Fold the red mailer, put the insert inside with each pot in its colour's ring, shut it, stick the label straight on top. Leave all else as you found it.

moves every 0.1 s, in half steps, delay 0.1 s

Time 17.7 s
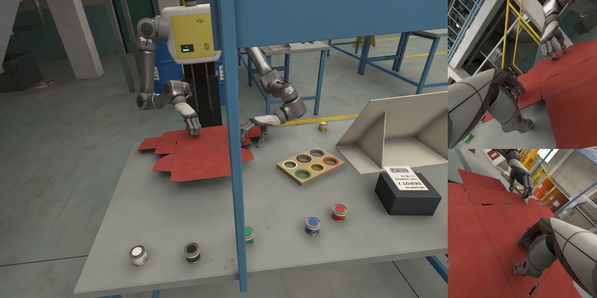C532 R455646524502598481560483422043t514521634i525580635m506580635r489581631e381635609 L519641487451584477583553515064t512490634i525410635m506409636r489409631e556612584

Rm500502501 L463498500
L453500500
L454496498
R497516498512500501500t500501500i500502500 L456476500
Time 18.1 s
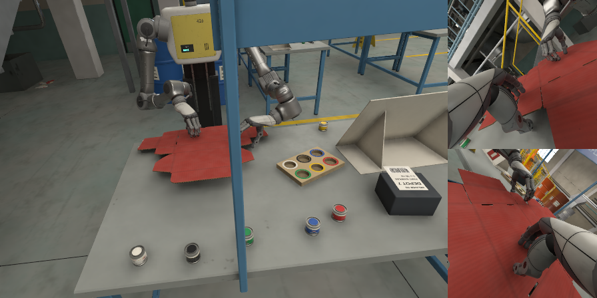C532 R455646524502598481560483422043t514521634i525580636m506580635r489581631e381635609 L512641487451584477583553515064t512490634i525410635m506409636r489409631e554614585

R496516495523500502500 L454456501
R498514493528500503500 L447452501t501496501
R498514496529500504500m501502501 L442458502
R497514498529498504500 L440472501
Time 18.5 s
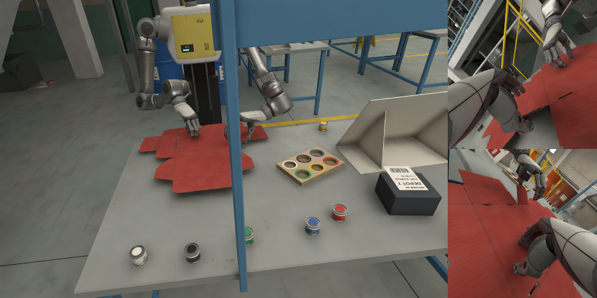C532 R455646524501600493560493420043t514521634i525580635m506580635r489581631e382633603 L503634487451584477583553515065t512491634i525410635m506409636r489409631e551615584

R498514499526498505500 L436486500t501496500
R499514502518500503500i500501501 L432502497
Rm501502502 L436518495
Rt500499500 L444534496
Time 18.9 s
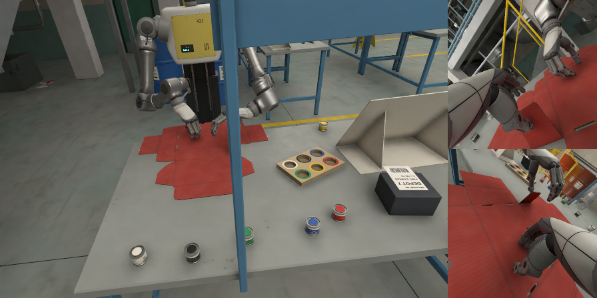C532 R455646523500600508560506421042t514522634i525580635m506580634r489581631e385631596 L490631487451584477584553515064t512490634i525410635m506409636r489409631e545616583

Rm501502503 L455542497
L474530498
hold
L499500502
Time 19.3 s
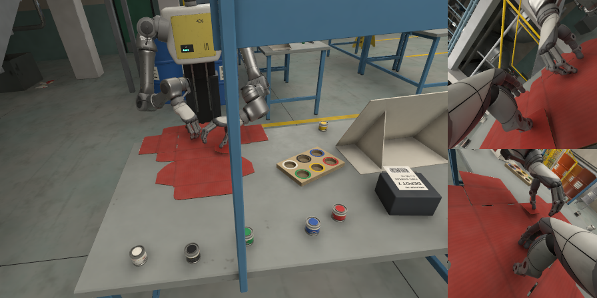C532 R455646523500600508560506420043t514521634i525580636m507580635r489581631e385631596 L480638486451584477583553515062t512487634i525410635m506409636r489409631e539618583

Rm500503502 Lt500501500
L499494502t500502500i500499500m500499500r500499500
Ri499502500m500503503 L500462500t499506500i500495500m500495500r500496500
L502430504t498511500i500492500m500492500r500492500
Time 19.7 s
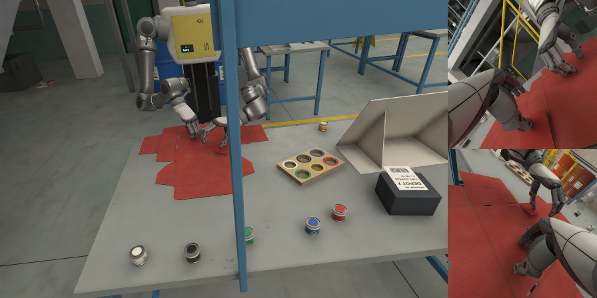C532 R455646523500600508560506420043t514521634i525580636m506580635r489581631e385631596 L480638486451584477583553515062t512488634i525409635m506409636r489408631e539618583

L506420519500498500500t498514499i500490500m500490500r500490500
R496514505506498502500i500502500m501504503 L514434538500494503500t498512500i500489500m500490500r500489500e517514525
R500496500506490502500 L527466565502490507500t498509500i500489500m500489500r500489500e518534560
R505478494503482502500 L536496589504488508500t499508499m500489499r500489500e521548590
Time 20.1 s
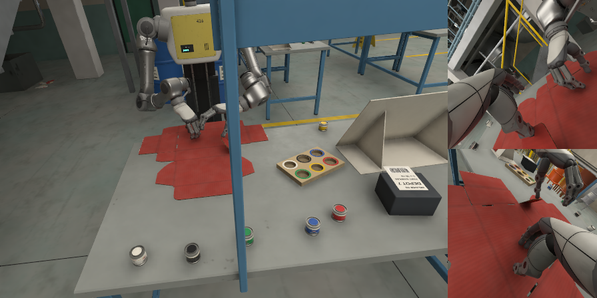C532 R455646523500600508561506421043t514521634i524580635m506580635r489581631e385631596 L482624490451584476583553517088t510502634i525398636m507398636r489397631e543618585

R513476482500472500500i501500500 L540512601506486509500i500494499r500493500e521550607
R515486476498464499500i500499500m500499499 L541514602506486509500m500496500e516544613
R513494475497462498500m499497498 L541516602504486508500t500501500
R515498473495462496500i500499500 L540518601504486508500
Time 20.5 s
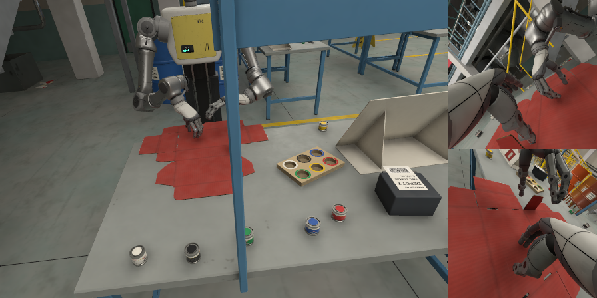C532 R457643520498600508575507434045t514521634i525581635m507583637r489581631e383628587 L490624509449582473577557527104t509510633i525388635m507387635r489387632e547629606

R515498473495462496500 L537518602506486509500
R515498473495460496500 L536518603503486510500e496520624
R515498473496460495500 L522526605502488511500e480516629
R513498475496462495500 L503534604499488512500e463510634
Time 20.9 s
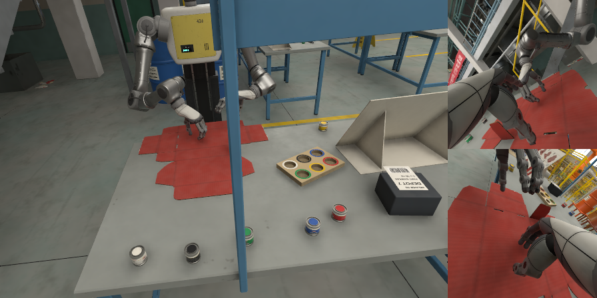C532 R460643514498600504591504458043t514521634i525581635m506581636r489581631e380622578 L498627530447579469570561536104t509510633i525387635m507387635r489387632e548634633

R511506478495468496500 L485542601495488514500e446504637
R509518484495476496500 L472546599491490516500e436496634
R504528491497486498500 L466548597489490514500e456480631
R501530496 L464546596489490514500e475466625
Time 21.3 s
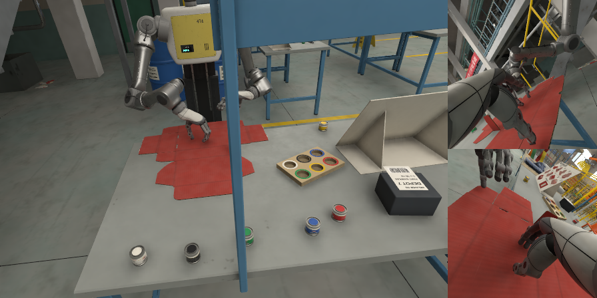C532 R463645509499600501598501481043t514521634i525581635m506581636r489581631e380617571 L496635551443572461560569540104t509510633i525387635m507387635r489387632e537635662

R499522502 L464548596491490516500e472460616
Rt500501500 L465552588491492516500e482456601
L464564573492492514500e485462574
Rm501501500 L463578557494494511500e496474546
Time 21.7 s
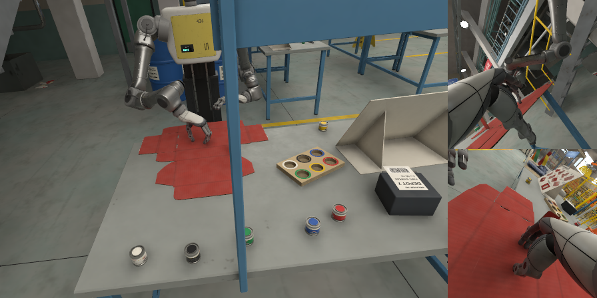C532 R463646508500600499599500483043t514520634i525580635m506579635r489581631e381617571 L489645570439562451549578538104t509510633i525387635m507387635r489387632e532626688

Rm501502500 L466590529495496506500e491496508
L470594503e501514476
Rt500502501 L474578471e515528449
Ri500501501 L483554445e516534435
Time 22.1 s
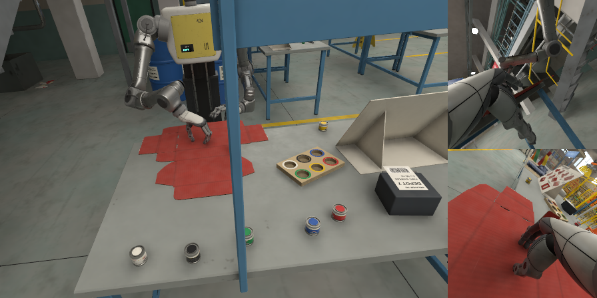C532 R463646508500600499599500483044t514520634i525580635m507580635r489581631e381617571 L481663578438557446543582537104t509510633i525387635m507387635r489387632e529625692

L490524426
L493504422
Rt500503500i500502500m499499500 L496496448
hold
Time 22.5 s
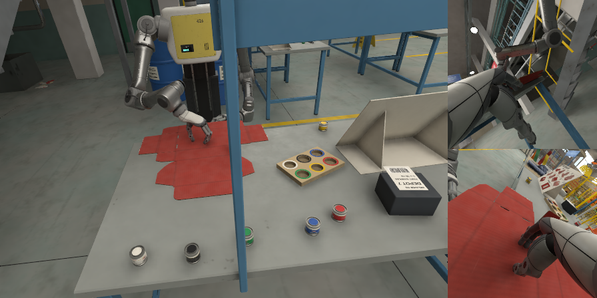C532 R464646508500600500599500483044t514520634i525579635m507581635r489581631e381617571 L478670564437557447543582537104t509510633i525387635m507387635r489387632e532631677

Ri500503500
hold
L500494500r500499499
L500470503502500497500
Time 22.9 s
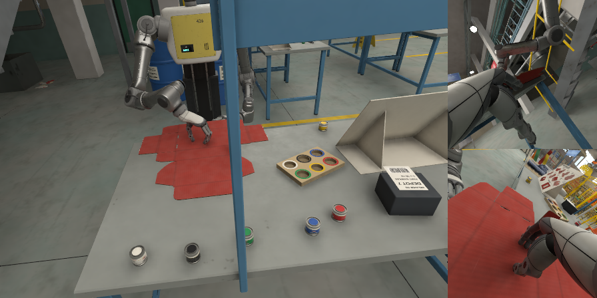C532 R463646508499600500599501483043t514521634i525580635m506580635r489581631e381617571 L478670562437557447544582537104t509510633i525387635m507387636r489387632e532632675

L500444507508498493500
Rt501503500 L499428502511494488500
Ri499503501m501500500 L499424492511490486500r500496499e503490522
L499426477512488484500e461502509
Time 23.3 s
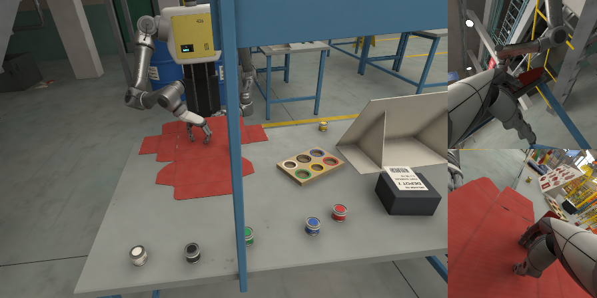C532 R463646508499600500599501483043t514521634i525580635m506580635r489581631e381617571 L478661562441563449547578542104t509510633i525387635m507387636r488389632e537630679

L502434464515486483500r500495498e441514489
L503448452516486482500e449522465
L504464444516486482500r499493498e460526446
Rm499500500 L503480438517486483500r498492498e464524434
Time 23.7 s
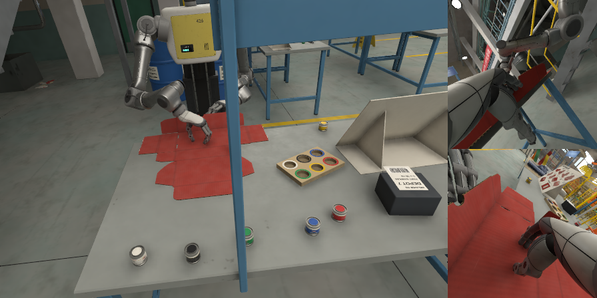C532 R463646508500600500599500483043t514521634i525580635m507580635r489581631e381617571 L479648556454575452551567554104t509510633i525387635m507387636r490391632e528632677

Ri500502501 L502496437519486484500r497490498e468522429
L500514443519486484500r496490498e473518433
Rt500502499 L501526451518488486500r496491498e478516442
L501520471513492489500r495495499e487510463
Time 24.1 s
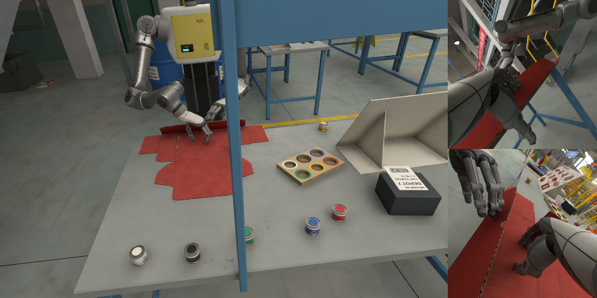C532 R463646508500600499599500483043t514522634i524581636m506580635r489581631e381616571 L480647544467585459553553567104t509510633i525387635m507387636r491385631e523636663

L499514487r495496500e490504483
Ri502502500 Lm499501500r494497500
Rt500502500 Lr494497500
Ri503501501 L502510494507502498500t501496501i500504501m499502500r494501501
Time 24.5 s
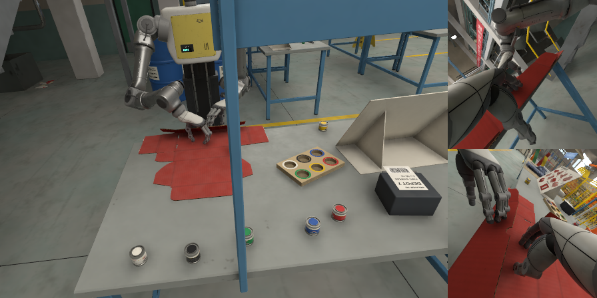C532 R463646508501600499598498483042t514522633i523581636m506580635r489581631e381617571 L480647542471587460552549570104t509510633i525387635m507387635r492384630e522637660

Rt500501500i502501500 L510488507507514498500t501493501i500508501m499505500r496507501e569498477
Rt500504500i501497500m500499500 L518466526507526498500t501491500i500510500m500508500r496511501e624490467
Rt500508499i500494499m500497499 L528466543507534498500t502490500i500510500m500510500r499513501e636478474
Rt500511499i500493499 L532478551508536496500t502490500i500510500m500511500r499512500
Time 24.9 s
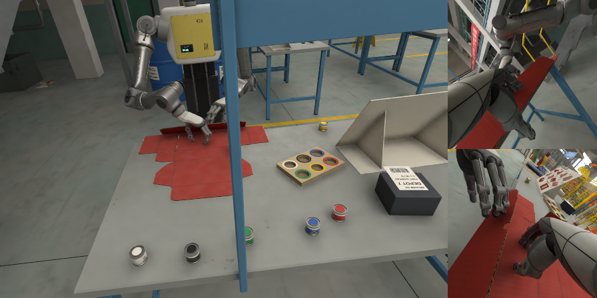C532 R463646508501600499598499482042t514522633i524582635m506580635r489581631e381617571 L482643544469588463559548565093t510503634i525396636m506392635r489390631e535636657

Rt501512499 L532490554508536496500t502490500i500505500m500511500r500511500
Rt501511499 L535500553506536495500t501495500i500504500m500505500r500505500
Rt500509499i500496500 L540506547505536496500t501496500i500504500m500505500r500505500
Rt500506499i500498500 L547506534505536496500t500497500i500503500m500501500r500504500
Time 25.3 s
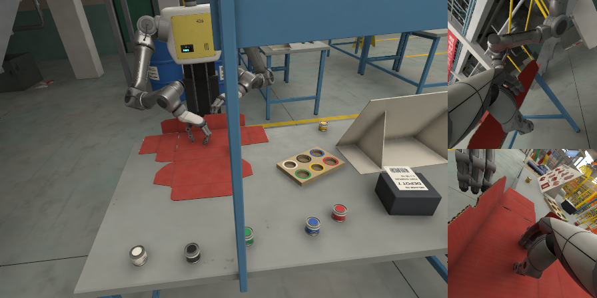C532 R463646508500600499599500483039t514523633i524578635m506577634r489581631e381617571 L488640555464590475575544549070t512491634i525405635m507405635r489404631e561628655

Rt500504500i500499501m500501501 L557508517504536495500t501484499i499509500m500505500
Rt500503500 L563510502504536495500t500499500i500502500m500502500e591434448
Rt500502500i501501501m500502501 L566512494504536495500m500502500e573440445
Rt500502500 L567510490504536495500e559444444
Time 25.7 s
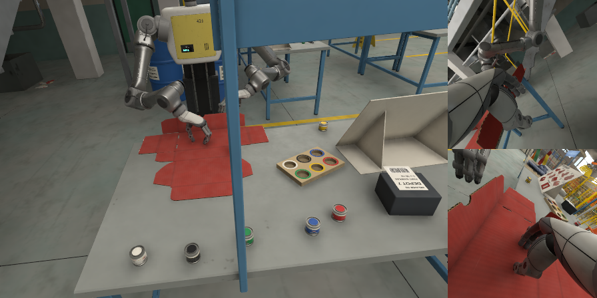C532 R463646508500600499599500483039t514522634i524577635m506578635r489581631e381617571 L499642560462592486587540529055t513482634i524412636m507409635r489408631e582615648

L567508490504536495500e545452446
Rt500501500 L569508491502536494500
Ri501503500 L569508491502536494500t500501500
L562508491504534495500
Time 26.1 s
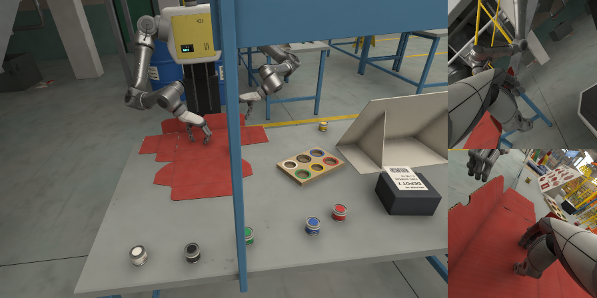C532 R463646508500600499598500483040t514522634i524577635m506579635r489581631e381617571 L513644559464593496593536506063t512489634i525410636m507409635r489408631e592604638

L539504494502522497500
hold
Rt500503501i500501501
Rt500504500
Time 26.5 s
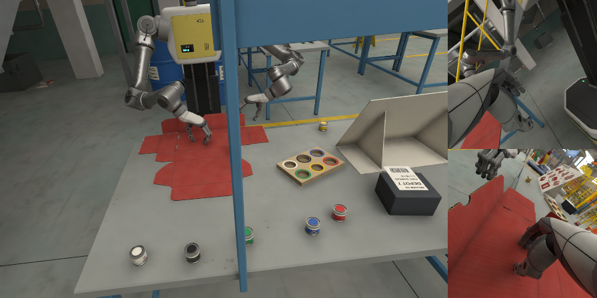C532 R464646508500600499599500483040t514521633i524577634m506578635r489581631e381617571 L522645558466594503594534492064t512489634i525410636m507409635r489408631e595600631

Rt500504500 L499498494
Rt500503500 L505492469501502498500
Rt500502500i500502500 L511484441500504497500
L506476428499502494500
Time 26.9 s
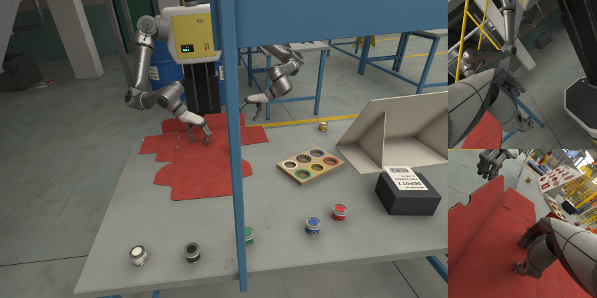C532 R463646508500600499599500483040t514522634i524577635m506579635r489581631e381617571 L523645556466594503594534491064t512489634i525410636m507409635r489408631e594600628

Rt500501500 L493472428500498490500
L474472434499494487500
L457472436498494489500
Rt500502500 L445476442498494489500r499499500
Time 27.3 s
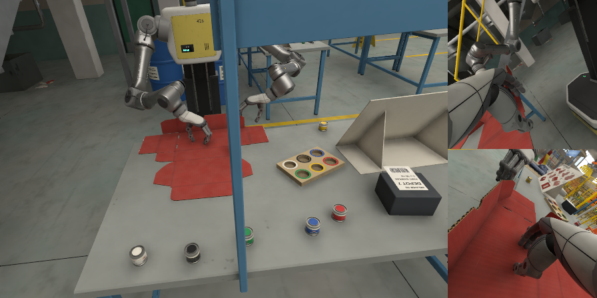C532 R464646508499600499599500483040t514521634i524577634m506579635r489581631e381617571 L522640541472596503596528492064t512489634i525410636m507409635r489409631e592599614

Rt500503500 L440480446498494489500
Rt500504500i500501501 L436486453497494490500r499498500
Rt500504500 L431492462499496492500
Rt500504500 L429500488499496494500
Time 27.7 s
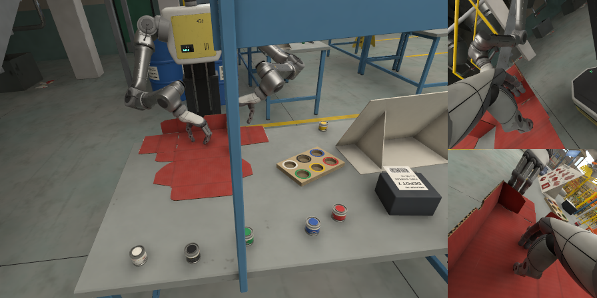C532 R463646508500600499599500483040t514522633i524577634m506579635r489581631e381617571 L510636529479598502598521495063t512489634i525410636m507410635r488408631e585599600

Rt500503500 L433500510498498496500m500498500
L458464506r500501500
Rt500502500i501502500 L484424491498498499500i500498500
Rt500501500 L492422484501488498500
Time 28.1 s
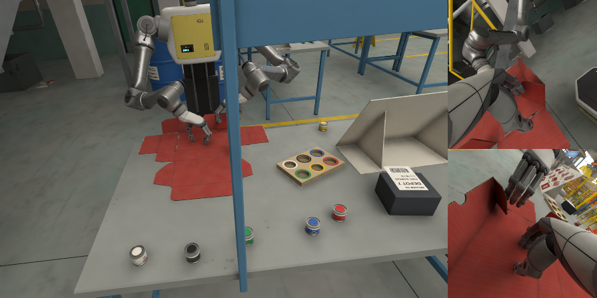C532 R463646508500600499599500483040t514522634i524577635m506579635r489581631e381617571 L498633528483598501598517497064t512489634i525410636m507409635r488408631e580601594

R496516505 L487442488501476498500i500498500
R494496505503502500500i500502501 L483466493502470497500
R485472504501504498500t500504500i500500501 L481486496504466495500i500501500
R459458495497502488500t500499501i500502501e470500510 L478496499504464495500i500501500
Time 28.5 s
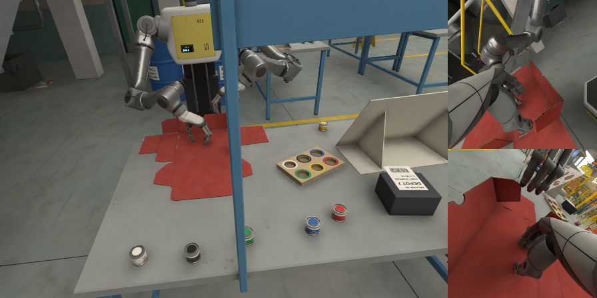C532 R463646508500600500598500483041t514523633i525579635m506580635r489581631e380617571 L495620525485599499598515511065t512489634i525408636m507408635r488409631e581597590

R429462485493498480500i500501500m500501500 L476498502502464494500
R427478484494498478500 L478500503501472496500
R459490492497498488500t500499500 L488502503500486497500
L499502502500496500500
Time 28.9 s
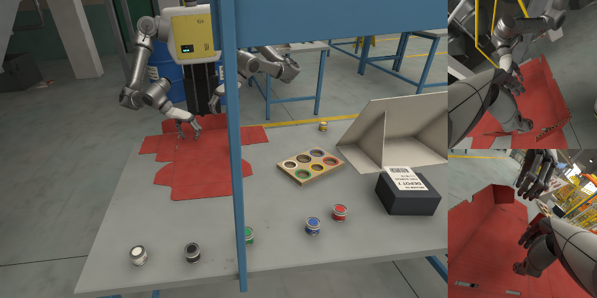C532 R452639505511599496598488483042t514522634i525580635m506580635r489581631e371617575 L491620525489599499593511535064t512489634i525409636m507408635r488409631e578601591

R503500500
L502500501
hold
R496498502
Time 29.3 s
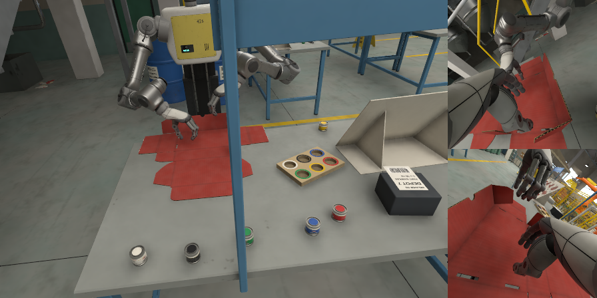C532 R451639505513599496598487484043t514521634i525580635m506581635r489581631e370616575 L491620524489599499592511537064t512489634i525409636m507408635r488409631e578601592

R477494498498498493500 L493498502500492500500
R449492492495498484500 L486500502500482497500
R420490483492496477500 L480502503501472496500
R405490477491494471500 L476502502502466494500
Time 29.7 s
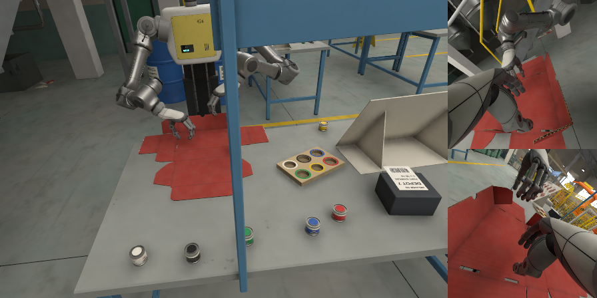C532 R446638504518598494597482485043t514522634i525580635m506581635r489581631e366616577 L490620524489599498590510543064t512489634i525409636m507408635r488409631e577603592

R405488467489494467500 L477502501502464494500
R412492455489494467500e478492506 L478502499502464494500
R426496438491494468500 L478502499502464494500
R444500424491494468500 L478504499502464494500
